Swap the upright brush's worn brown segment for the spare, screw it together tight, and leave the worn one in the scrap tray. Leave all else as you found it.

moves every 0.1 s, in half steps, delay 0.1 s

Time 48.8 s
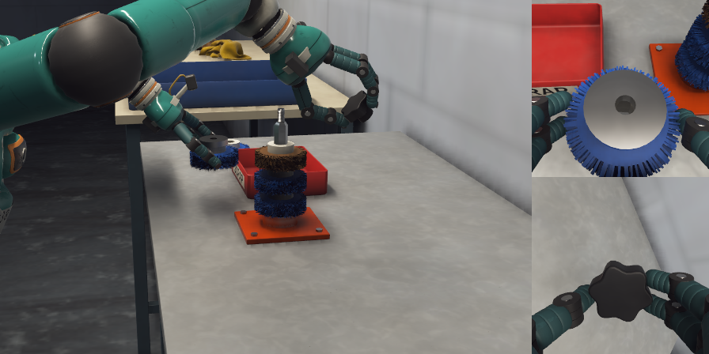C517 R532556518573567514568432471038t500472645i512527646m488525646e455530446 L473596588572569507510500400083t500553646i512453647m488452646e422565658

L494568504
L497548501
L500532500
L500520500
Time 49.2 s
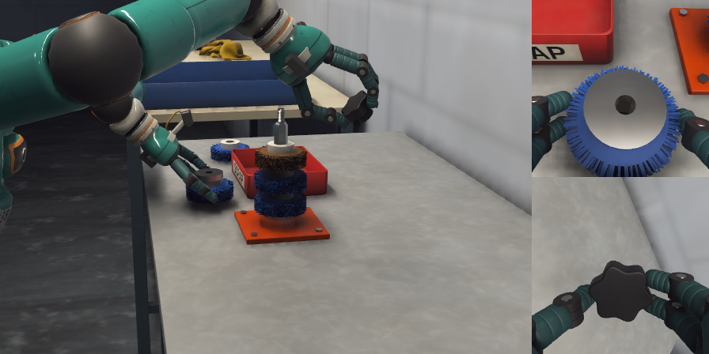C517 R532556518573567514568432471038t500472645i512527646m488525646e455530446 L471611590572569509512500401083t500553646i512453647m488452646e419574659

L500516500
hold
hold
hold
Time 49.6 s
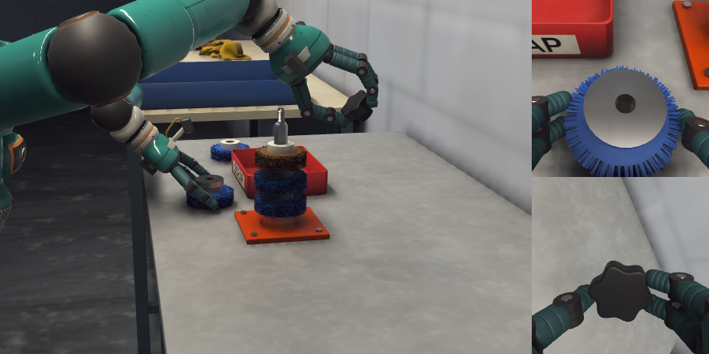C517 R531556518573567514568432471038t500472645i512527646m488525646e455530446 L471613590572569509513500401083t500553646i512453647m488452646e419576659

L500504500t500491500i500507500m500508500
L500502500t500500501i500500501m500500501
L500500500t500501500i500498500m500498500
L498496499t500502500i500497500m500497500
L496482499t500503500i500496500m500496500
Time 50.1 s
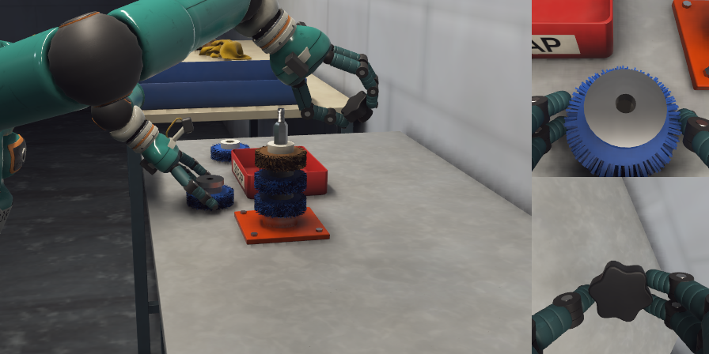C517 R532556518573567514568432471038t500472645i512527646m488525646e455530446 L471613590572569509512500401086t500554646i512452647m488451646e419576659

L490462499t500507500i500492500m500492500
L476438496i500491500m500492500e513460498
L465422493t500504500e520430498
L471422486500504500500t500501499e520428492
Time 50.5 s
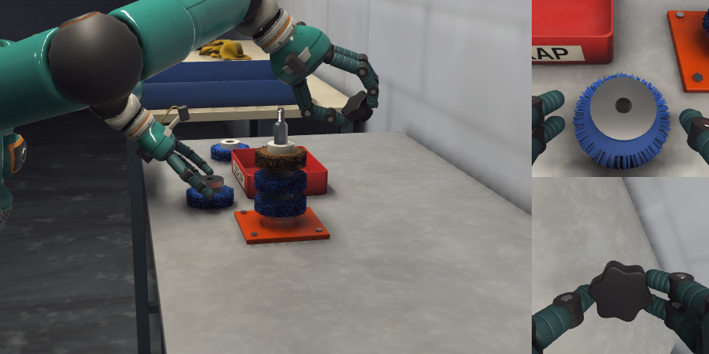C517 R532556518573567514568432471038t500472645i512527646m488525646e455530446 L469605589572569509512500401098t500560646i512445647m488444646e420571659

L486430479500508500500e518428491
L516438465500516500500t500499500e516430488
L545442452500524500500e514444482
L567444444499528502500
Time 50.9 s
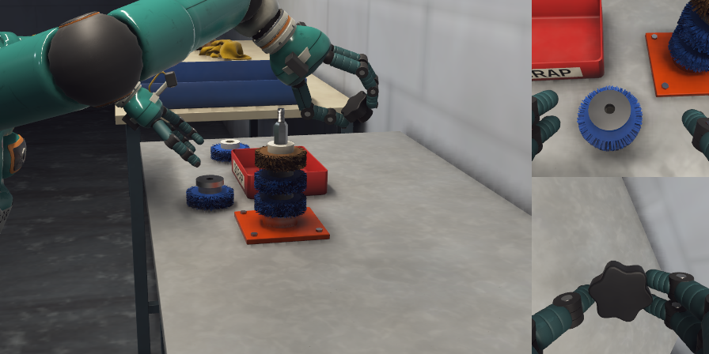C517 R532556518573567514568432471038t500472645i512527646m488525646e455530446 L466590585573569504506500400102t500561645i512441647m488441646e424555657

L574446440499530502500
L577450439498532499500
L579452439499532497500
L574472448498526499500
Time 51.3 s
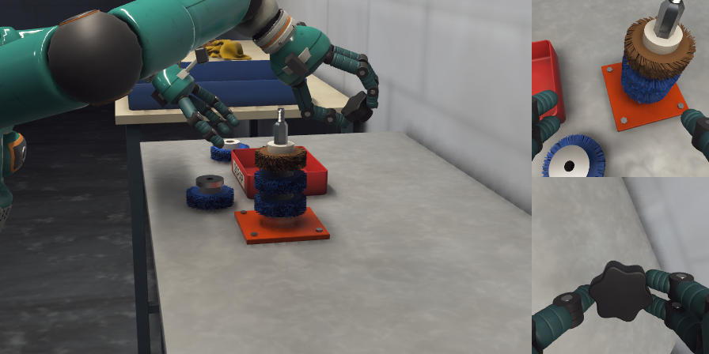C517 R532556518573567514568432471038t500472645i512527646m488525646e455529446 L481578572571569489484500401101t500560646i512441647m488441646e428549651

L571496456498520499500
L565530467
L557552479501504498500
L544552487
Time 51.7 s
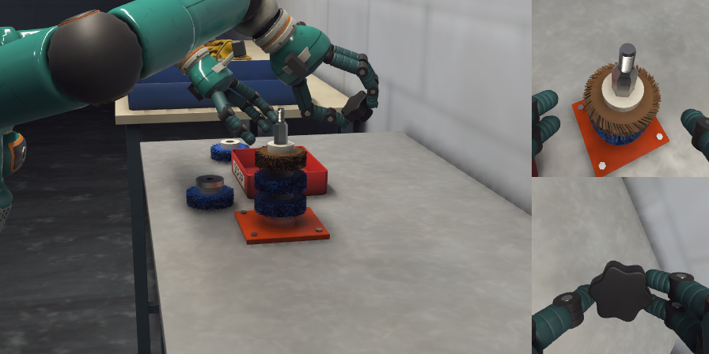C517 R532556518573567514568432471038t500472645i512527646m488525646e455529446 L496577561569569478470500405101t500560646i512441647m488441646e433550644

L530540493
L514522496
L504508499
L500500500
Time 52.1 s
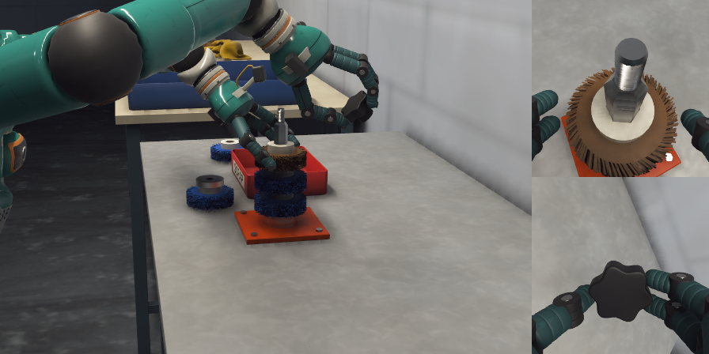C517 R532556518573567514568432471038t500472645i512527646m488525646e455529446 L503586559569569478469500405101t500560646i512441647m488441646e434555641

hold
Lt500496500i500504500m500505501
Lt500488500i500511500m500513501
Li500511500m500513500
Li500511500m500511500
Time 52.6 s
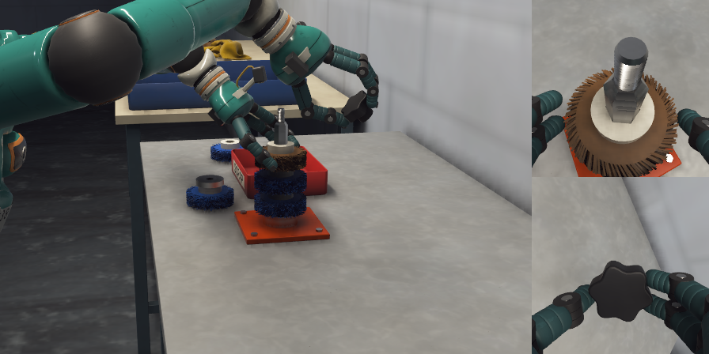C517 R532556518573567514568432471038t500472645i512527646m488525646e455529446 L503586559569569478469500405088t500553646i512447647m488448647e434555641

Lt500507500i500511500m500498500
Lt500503500i500501500m500501500
Lt500495500i500503500m500506500
Lt500486500i500509499m500512499
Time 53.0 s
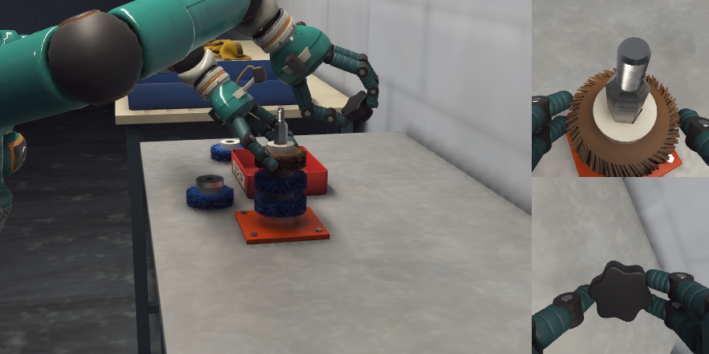C517 R532556518573567514568432471038t500472645i512527646m488525646e455529446 L503586559569569478470500405086t500555646i512453647m488451647e434555641

Lt500485500i500511499m500512499
Lt500483499i500516499m500516499
L499496497t500483499
L499480497
L499458497
L498426499
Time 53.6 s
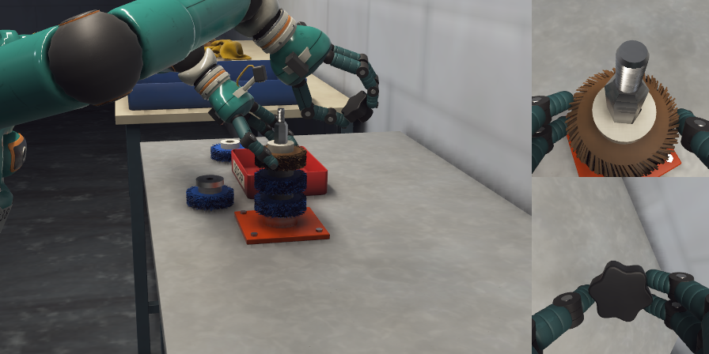C517 R532556518573567514568432471038t500472645i512527646m488525646e455529446 L503585559569569478470500405081t500552646i512454647m488453646e434554641

L499402497
L499388497
L497394501
L499418515
